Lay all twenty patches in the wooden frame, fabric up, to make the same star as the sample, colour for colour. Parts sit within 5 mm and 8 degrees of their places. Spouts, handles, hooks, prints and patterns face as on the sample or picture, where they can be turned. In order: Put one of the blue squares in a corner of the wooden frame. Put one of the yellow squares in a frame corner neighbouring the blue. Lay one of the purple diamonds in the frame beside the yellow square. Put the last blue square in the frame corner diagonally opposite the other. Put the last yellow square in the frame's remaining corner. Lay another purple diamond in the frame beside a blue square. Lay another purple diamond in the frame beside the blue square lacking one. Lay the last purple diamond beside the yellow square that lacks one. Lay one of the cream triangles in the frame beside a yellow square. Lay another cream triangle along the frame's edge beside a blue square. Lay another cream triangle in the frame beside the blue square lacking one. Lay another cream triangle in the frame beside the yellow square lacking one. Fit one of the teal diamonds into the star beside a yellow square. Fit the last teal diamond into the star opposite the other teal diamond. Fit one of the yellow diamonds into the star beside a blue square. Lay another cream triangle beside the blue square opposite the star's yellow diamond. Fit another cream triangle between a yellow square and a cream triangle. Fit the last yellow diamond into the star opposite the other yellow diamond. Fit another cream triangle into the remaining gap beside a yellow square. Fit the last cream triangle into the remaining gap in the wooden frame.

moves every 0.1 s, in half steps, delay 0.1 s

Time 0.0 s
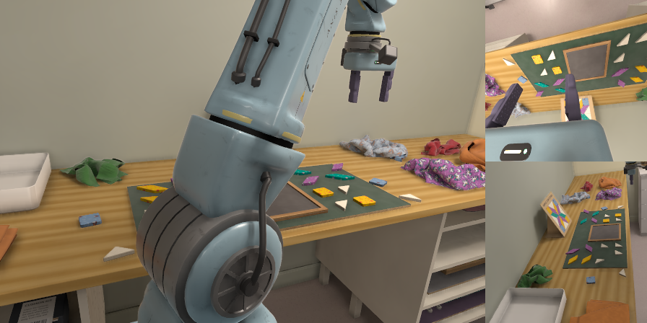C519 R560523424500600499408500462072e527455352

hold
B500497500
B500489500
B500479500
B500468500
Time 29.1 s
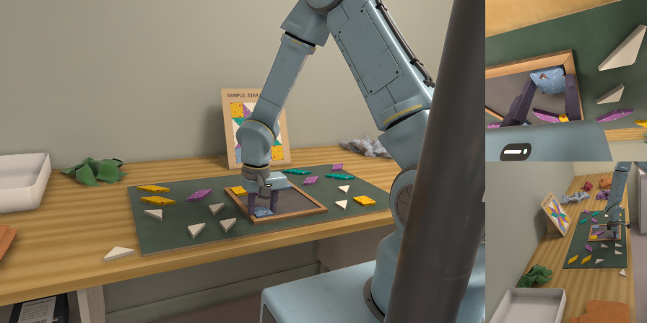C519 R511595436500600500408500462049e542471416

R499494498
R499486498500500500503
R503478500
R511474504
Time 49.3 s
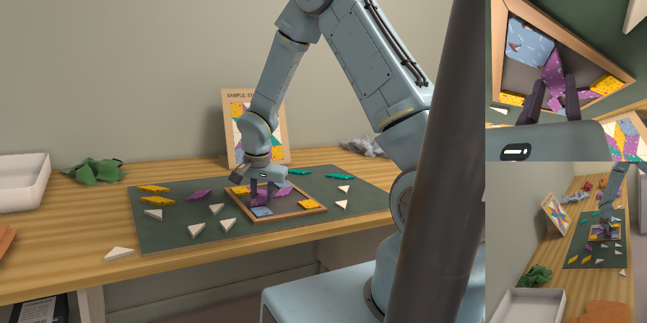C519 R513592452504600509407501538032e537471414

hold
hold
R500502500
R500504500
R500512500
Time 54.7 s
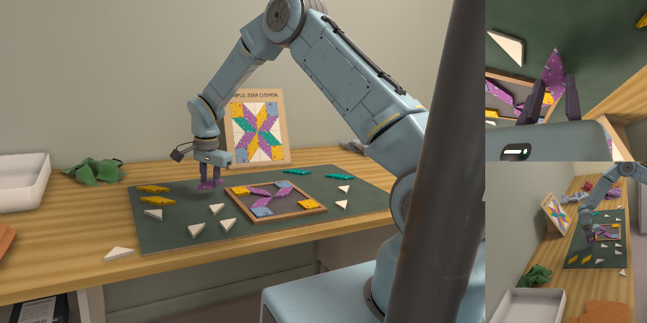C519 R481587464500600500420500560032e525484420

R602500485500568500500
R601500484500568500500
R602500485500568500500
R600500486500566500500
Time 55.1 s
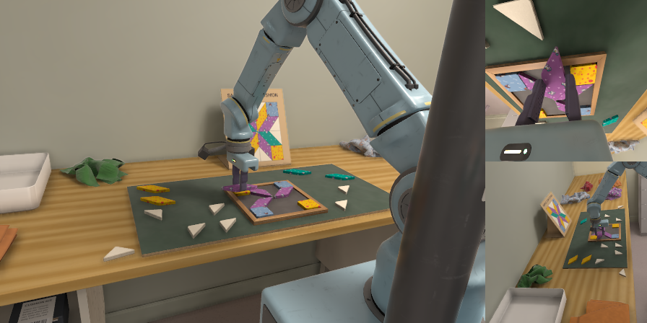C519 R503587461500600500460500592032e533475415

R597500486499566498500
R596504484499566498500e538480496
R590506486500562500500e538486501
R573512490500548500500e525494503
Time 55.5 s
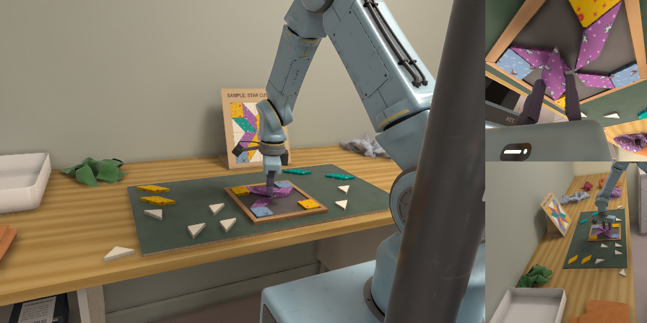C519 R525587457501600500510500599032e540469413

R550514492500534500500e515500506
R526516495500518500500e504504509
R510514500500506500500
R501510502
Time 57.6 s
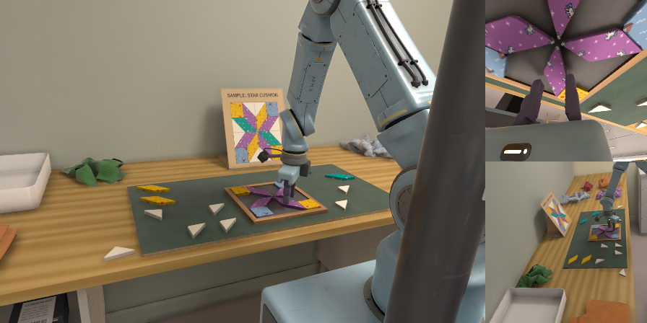C519 R536591455500600500538500592035e543470416

R444480470500484500500
R416488453500478500500
R398496442500472500500
R390500438500470500500
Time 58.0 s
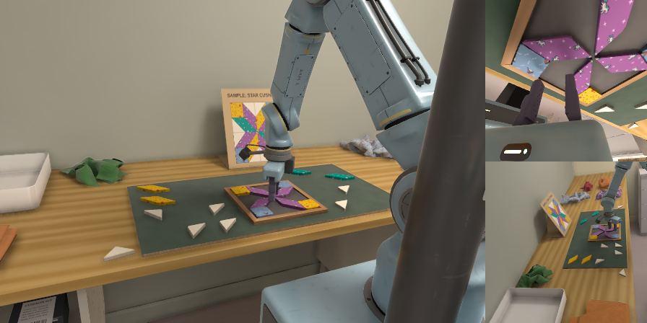C519 R522588447500600500525500597035e538467409

R391500440500470500500e451504465
R390500438500468500500
R391500437498468501500
R387500435498468501500
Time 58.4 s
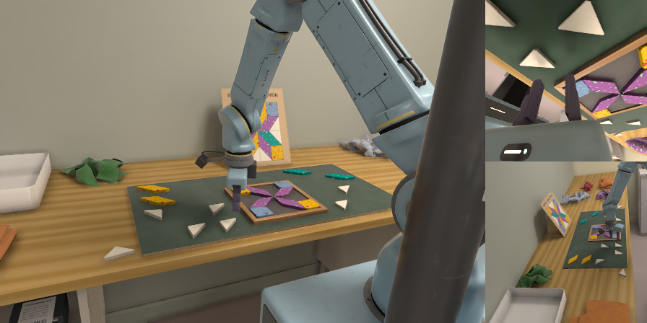C519 R498588434501600500501500600035e526468400

R389500437500470500500
R390500438500470500500
R390500438500468500500
R389502437500468500500
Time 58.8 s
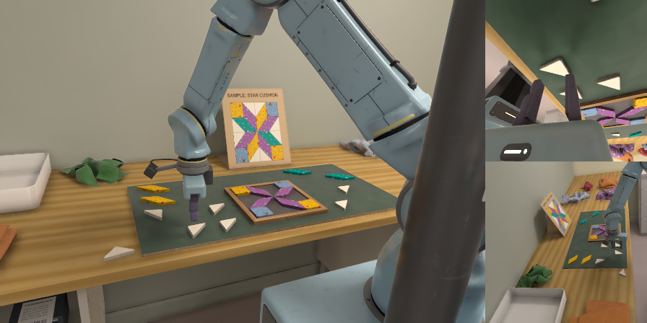C519 R473588420501600500477500597035e513471391

R390502438500470500500e452530474
R390504438500470503500
R400508445500472503500
R423516455500478500500
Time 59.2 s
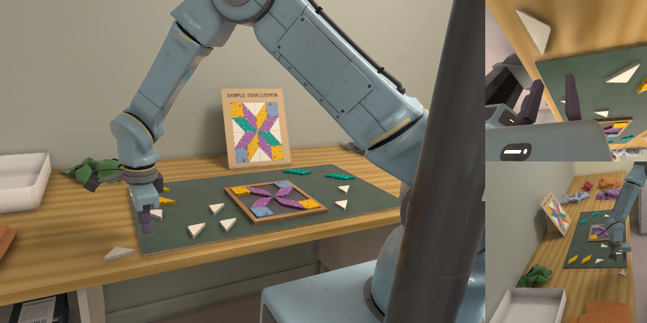C519 R449589406500600500455500589035e502478384

R446522468500484500500
R469522483
R488520494500496500500
R498516501
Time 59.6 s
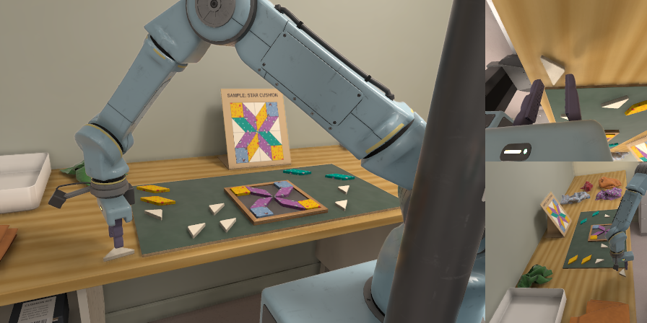C519 R438593400501600500447500585035e494485381

R500508500
hold
hold
hold
R501508502
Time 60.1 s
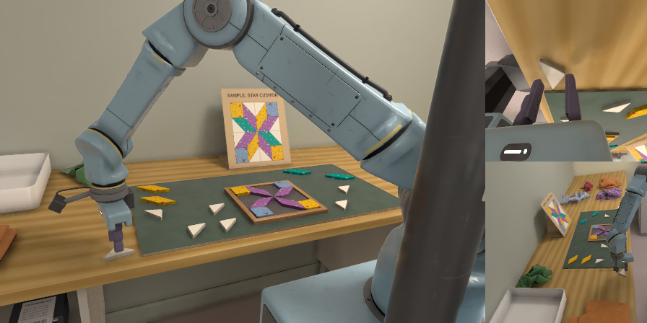C519 R438595400501600500446501584035e493487381

R503514500
R503518500500502500500
R502516499
R500512500
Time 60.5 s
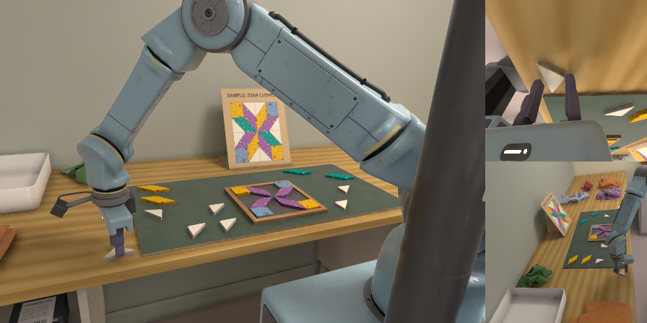C519 R439598400501600500447500585035e492488381

R500506500500500500493
R500502500
hold
hold
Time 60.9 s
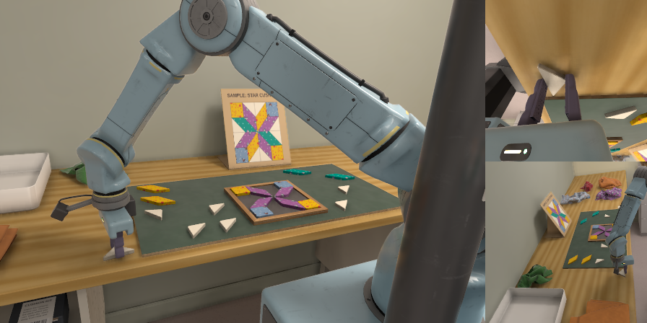C519 R439599400501600500447500585030e492489381

hold
R500490500
R500478500
R501464502500498500500
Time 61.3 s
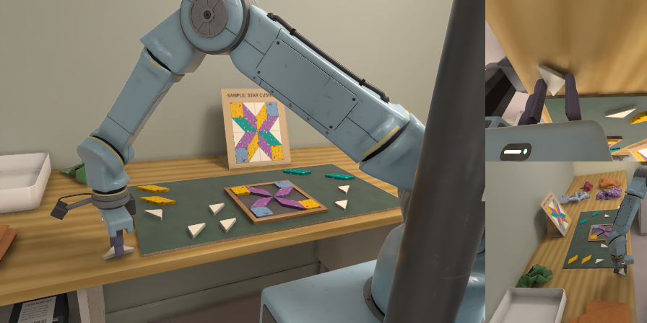C519 R439597400501600500447500585030e492488381

R506458505500492500500
R521458517500480500500
R539466531500466500500
R554482544500450500500
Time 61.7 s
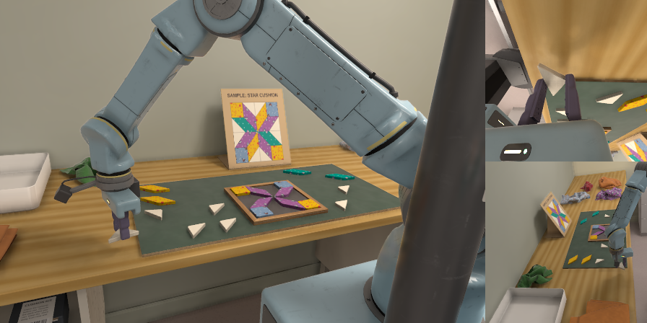C519 R442589403501600500437500578030e497483382

R566494553500436500500
R572500558500430500500e557480565
R574500557500430500500
R575500559500428500500
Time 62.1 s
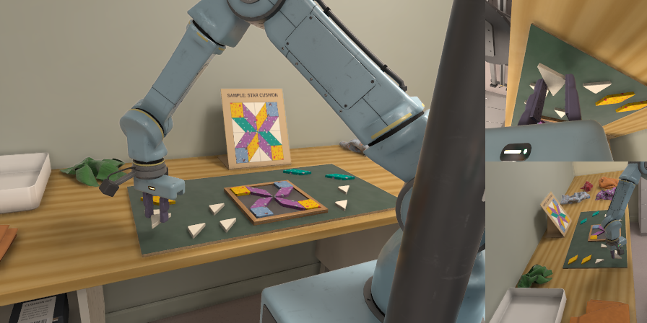C519 R457587415500600500408500540030e507477393

R575500559500428500500
R572500558500430500500
R572500558500430500500
R575500561500428500500
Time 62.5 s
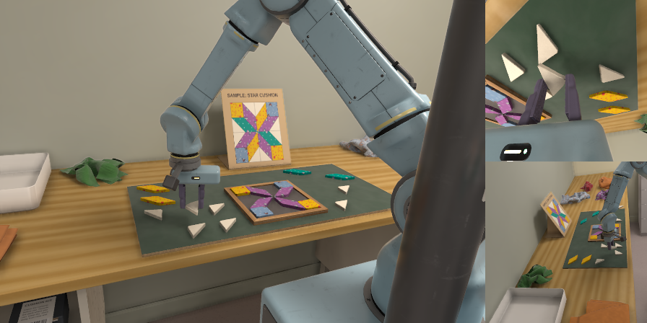C519 R473587427500600500401500486029e521475406

R575500559500430500500
R575500559502430499500
R574500557502430499500
R571504557500432500500
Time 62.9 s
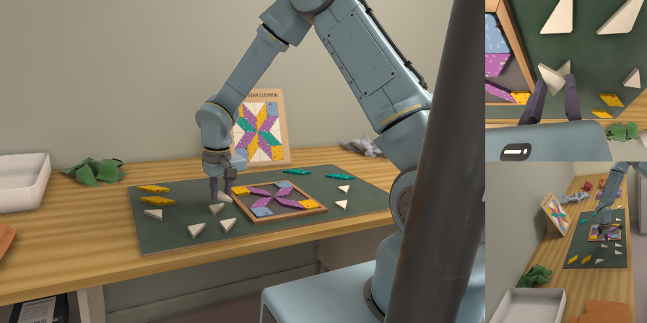C519 R490587440500600500422500437029e535474416

R567508555500436500500
R554512544500448500500
R537514529500464500500e539516528
R519516515500480500500
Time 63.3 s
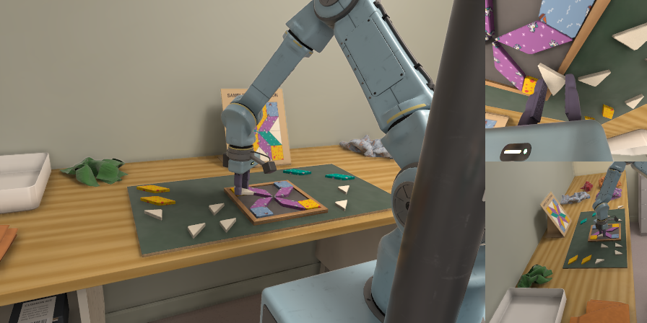C519 R503589451500600499456500410029e548476424

R506516505500492500500
R500512500
hold
R500502500
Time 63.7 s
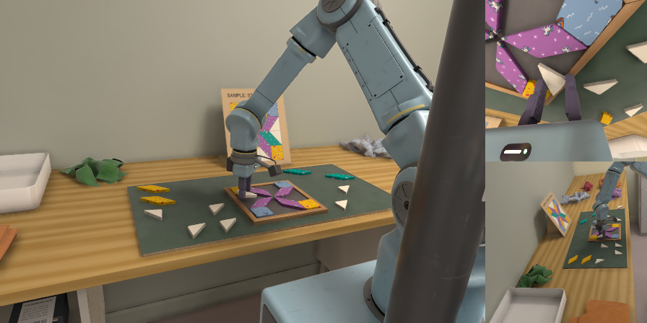C519 R505592452500600499462499407029e551479427

hold
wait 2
R500502500
R500506500
R500512500
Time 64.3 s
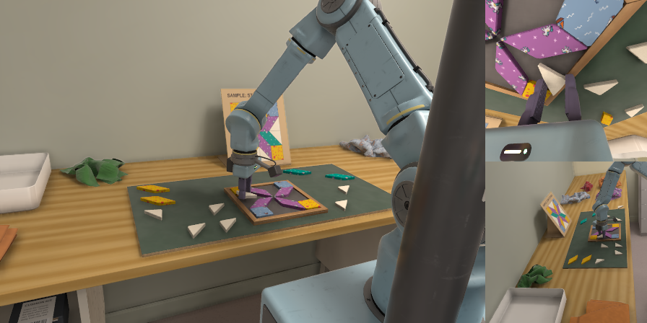C519 R505593452500600499462499407029e550479428

R500516500
R500512500
R500506500500500500504
hold
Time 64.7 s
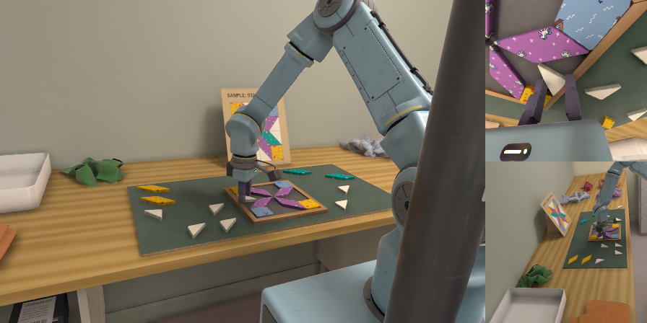C519 R504595452500600499462499407029e549481429

R500498500
R500492500
R499486498500500500503
R496478498
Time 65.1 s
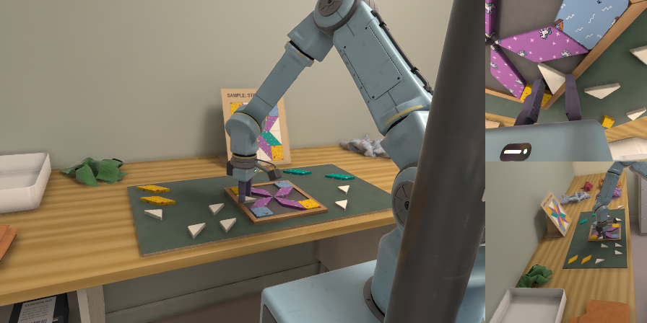C519 R504594452500600499462499407035e550480428

R489474496500502500500
R465474487500504500500
R437480477500506500500
R409488466500508500500
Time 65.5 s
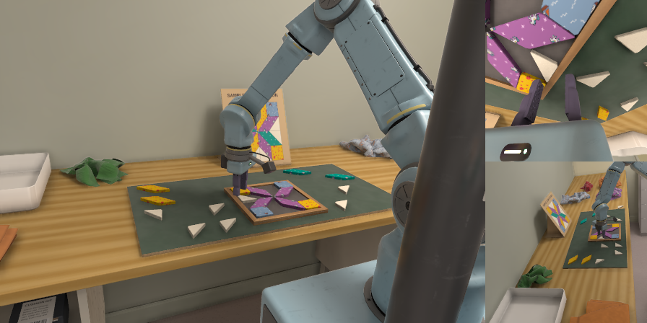C519 R499589450500600499460499408036e549478426

R388496459500510500500
R376500453500512500500
R375502455500512500500
R382504457500512500500e419536483
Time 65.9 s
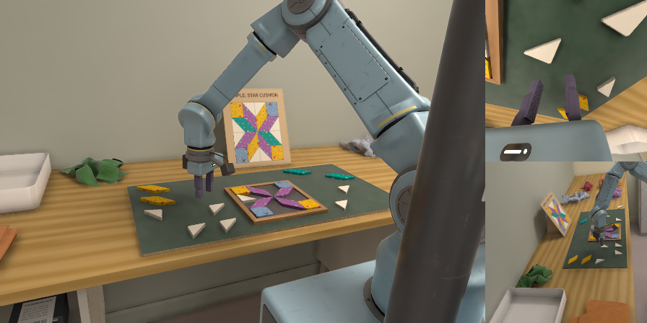C519 R474588441500600499453500412036e533481421

R387508458500512500500e424540483
R412512467500508500500
R436516476500506500500
R467516490
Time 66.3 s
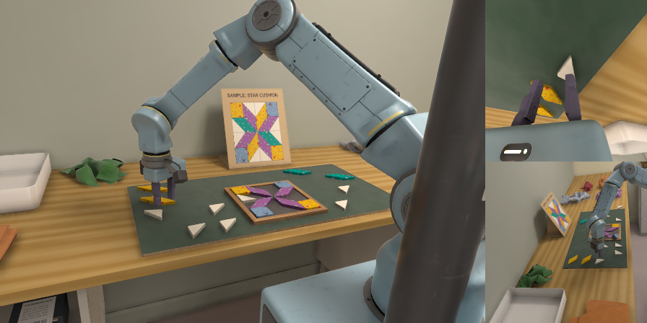C519 R452590433501600499447500416036e516489417

R488514497
R497510500
R500506500
R502504499
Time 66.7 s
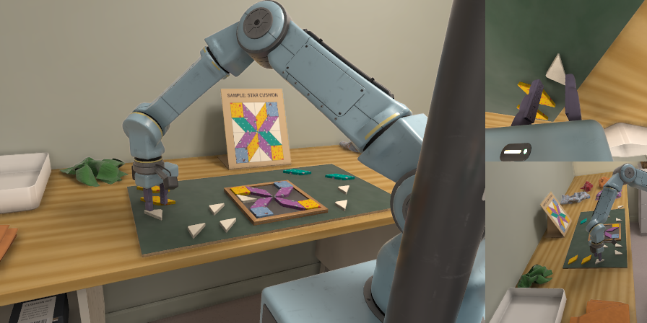C519 R449593432501600499446500416036e512492417

hold
R500500500
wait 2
R501506502
R502512503
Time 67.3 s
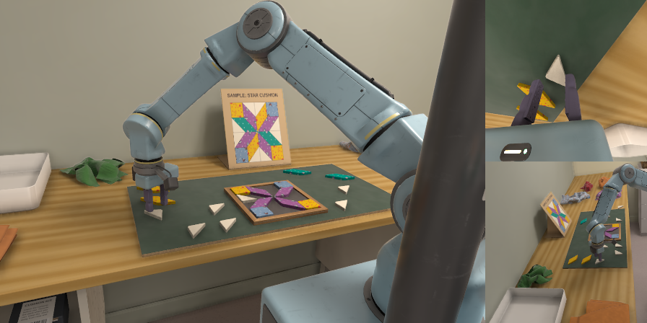C519 R449593432501600499446500416036e512493417

R501516504
R500516503
R500512500
R502506499500500500492
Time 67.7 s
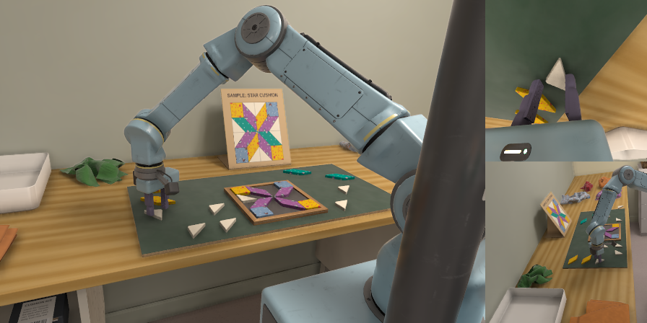C519 R450596433501600499446500416036e511494417

hold
hold
hold
hold
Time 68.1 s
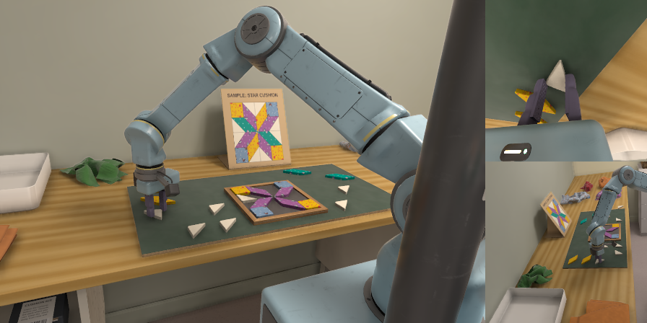C519 R450597433501600499446500416030e511495418

R500492500
R500482500
R503470500500502500500
R510464503500506500500
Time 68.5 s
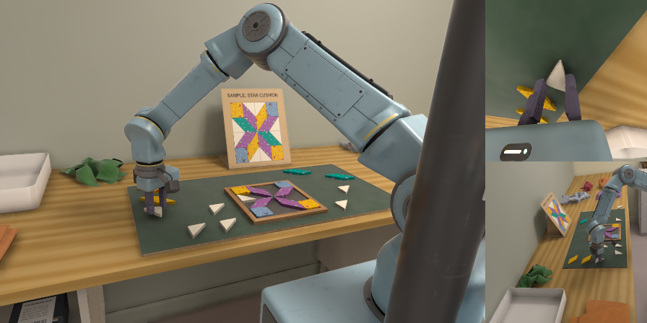C519 R450594433501600499445500416030e511494417

R531466504500516500500
R558474506500530500500
R587484512500544500500
R605494513500554500500
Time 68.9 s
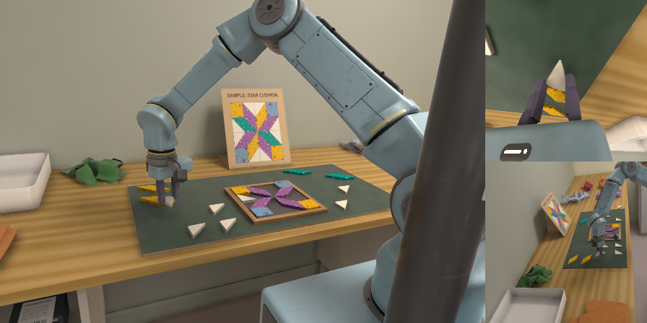C519 R459587434500600500432500427030e517486416

R612500515500558500500
R617500514500558500500e562458495
R617500514500558500500
R617500514499560498500
